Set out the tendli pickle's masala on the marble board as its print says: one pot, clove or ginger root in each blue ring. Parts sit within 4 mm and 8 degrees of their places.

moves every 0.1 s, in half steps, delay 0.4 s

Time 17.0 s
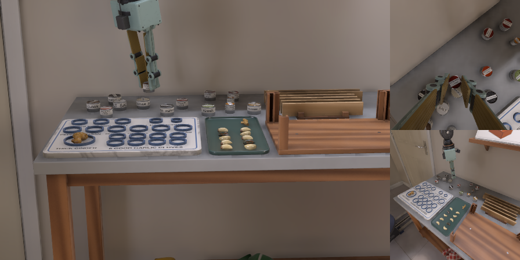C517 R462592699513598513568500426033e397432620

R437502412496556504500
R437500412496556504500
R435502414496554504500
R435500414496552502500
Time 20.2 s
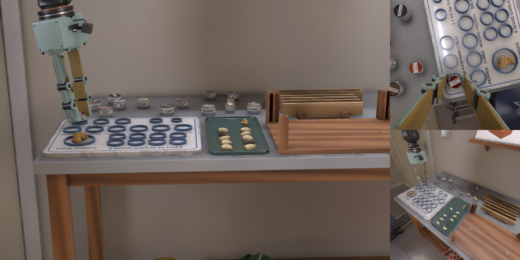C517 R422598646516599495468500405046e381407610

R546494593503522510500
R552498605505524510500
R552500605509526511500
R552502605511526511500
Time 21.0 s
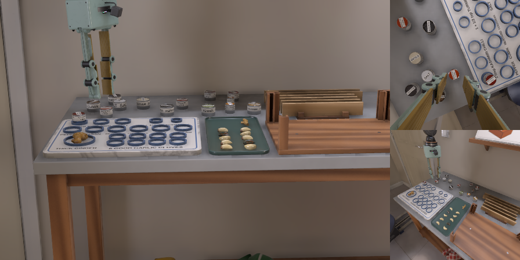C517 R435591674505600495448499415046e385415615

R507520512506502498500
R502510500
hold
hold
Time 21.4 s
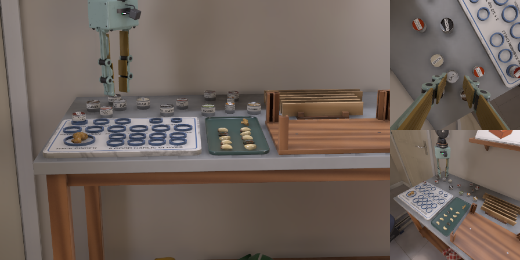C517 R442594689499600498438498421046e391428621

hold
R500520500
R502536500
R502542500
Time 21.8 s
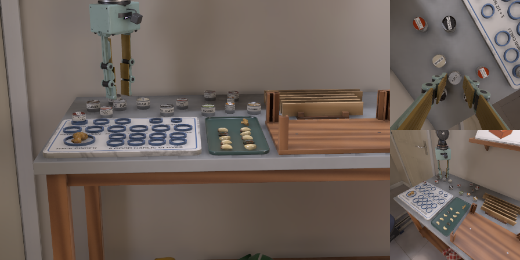C517 R443596690500600500438500422046e393429622

R500528500
hold
R500506500
hold
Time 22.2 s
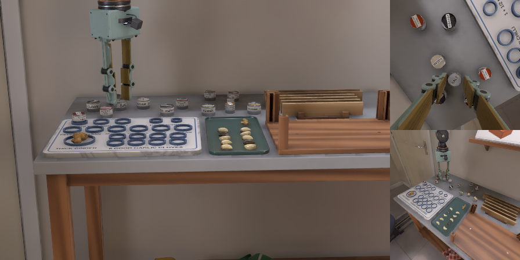C517 R443602690500600500438500422046e394433623

hold
R500500500500500500489
hold
hold
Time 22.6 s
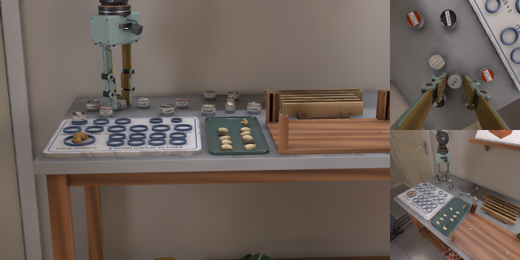C517 R443603690500600500438500422046e394434624

hold
R500498500
R500488500
R500474500
R500462500
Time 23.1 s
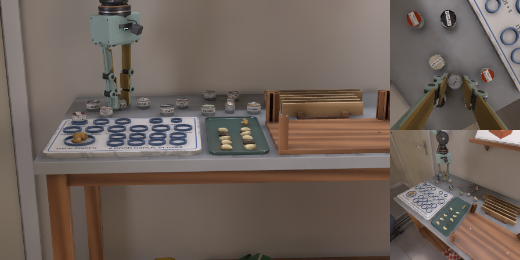C517 R443603690500600500438500422037e394434623

R502458496
R511464479
R523472455
R538484430
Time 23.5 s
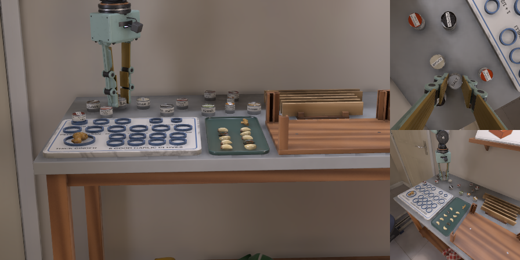C517 R443601690500600500438501422037e394432623

R549490413
R552498403
R552500403
R552498403
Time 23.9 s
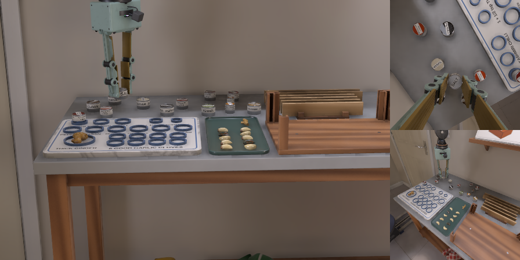C517 R446593684501600501438501421037e395425616

R552500405
R550502405
R552500405
R552500403
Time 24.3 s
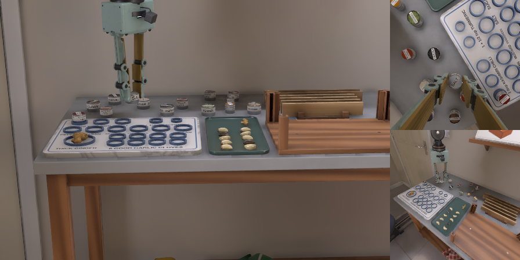C517 R456592667500600501438501422037e401421607

R552504407
R541514422
R531520444
R516522471
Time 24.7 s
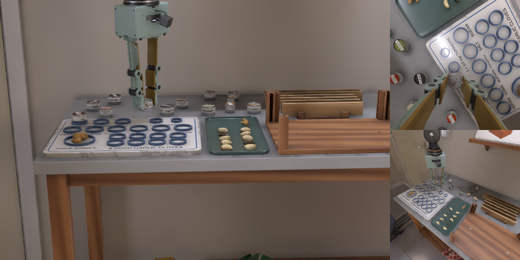C517 R468593645500600502438501422037e411417593

R507516490
R500508500
R498502502
hold
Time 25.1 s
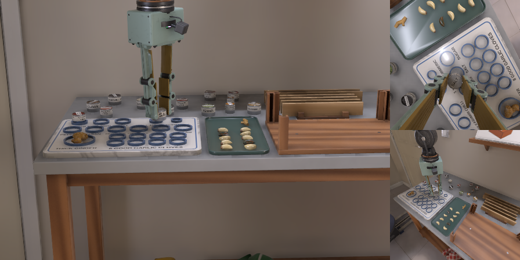C517 R476595630500600501438501422037e417419586

hold
R500504500
R498508500
R498514500
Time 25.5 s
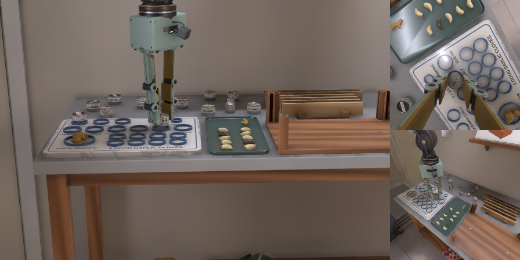C517 R476597630500600501438501422037e418419587

R500516500
R500512500
hold
hold
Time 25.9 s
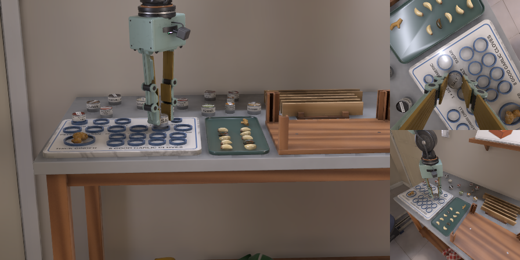C517 R476598630500600500438500422037e418420588

hold
R500500500500500502509
hold
hold
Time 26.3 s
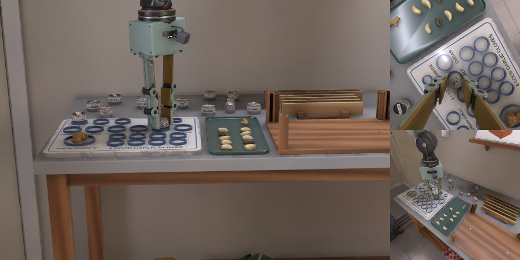C517 R476600630500600500438500422037e418421588

hold
R500486500
R500464500
R509452509500502500500
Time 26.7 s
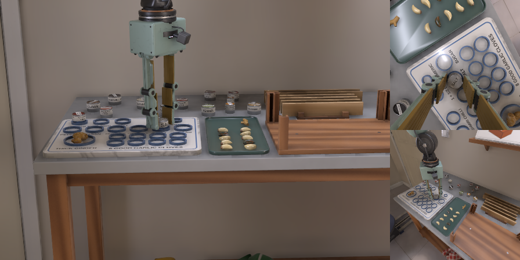C517 R476600630500600500438500422046e419421588

R529460522502506502500
R554478537504510506500
R573490551506516508500
R583498559508520508500
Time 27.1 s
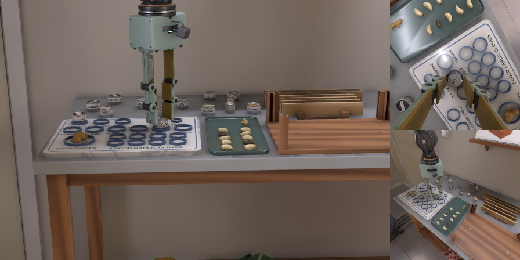C517 R477594630500600500438500422046e417418586

R586502563510520507500
R586502561514522507500
R588502563516524507500
R586502561516524507500
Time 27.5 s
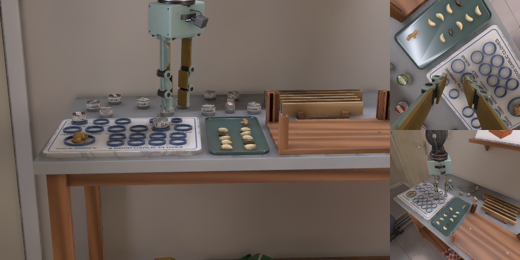C517 R488591638496600503431499427046e420422587

R586504563516524505500
R586504563516524503500
R588504563516524503500
R584504561516522503500
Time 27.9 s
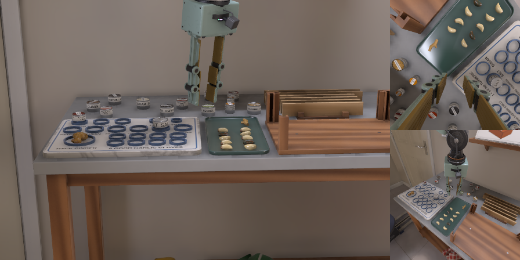C517 R507590653489599511420498441046e433443589

R581506557516520501500
R573510555514516501500
R563516548512514499500
R550526537510510499500
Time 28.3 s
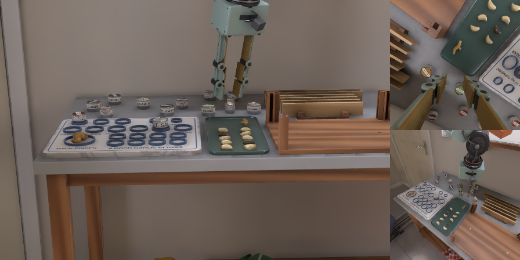C517 R524590665487597520411497454046e442464591

R529522520
R513516509
R502508502504502498500
hold
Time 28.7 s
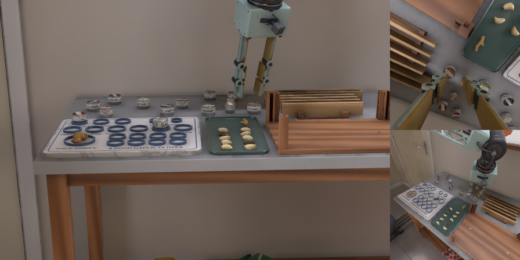C517 R536593675488596526407498462046e448489592

hold
hold
R504508498
R506516496
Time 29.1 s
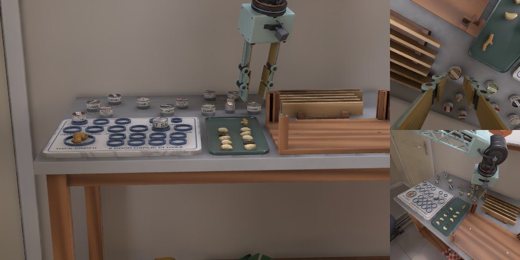C517 R538595676488595529407500463046e448491592

R504528496
R502534498
R502528500
R502520500
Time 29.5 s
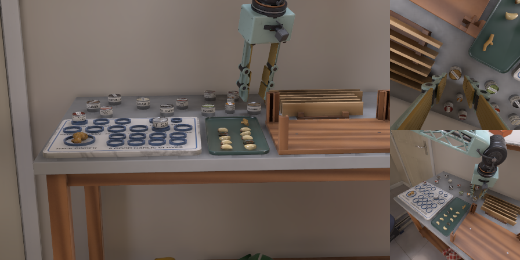C517 R538596675489595529407500464046e449492592

R500510500
hold
hold
hold
